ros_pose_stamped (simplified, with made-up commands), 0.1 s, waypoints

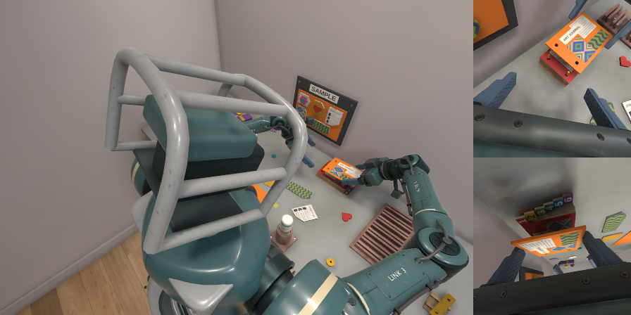R 611 -66 72, -1 66 -75, -100 -2 0, 92. L 578 99 84, 39 -58 -71, -83 -56 0, 110. Base. Camera -54 -208 774, 42 53 -73, 75 -66 -4
right_pose: {position: {x: 0.6109, y: -0.0662, z: 0.0722}, orientation: {x: -0.669, y: 0.655, z: 0.251, w: 0.246}}
right_gripper: {position: 0.0923}
left_pose: {position: {x: 0.5779, y: 0.0986, z: 0.0837}, orientation: {x: 0.818, y: -0.434, z: 0.334, w: 0.177}}
left_gripper: {position: 0.1100}
base: {forward: 0.0000, left: 0.0000, turn_left: 0.000}

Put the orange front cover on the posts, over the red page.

right_pose: {position: {x: 0.6120, y: -0.0618, z: 0.0702}, orientation: {x: -0.673, y: 0.653, z: 0.247, w: 0.246}}
right_gripper: {position: 0.0875}
left_pose: {position: {x: 0.5771, y: 0.0981, z: 0.0845}, orientation: {x: 0.815, y: -0.438, z: 0.336, w: 0.178}}
base: {forward: 0.0005, left: -0.0003, turn_left: 0.000}
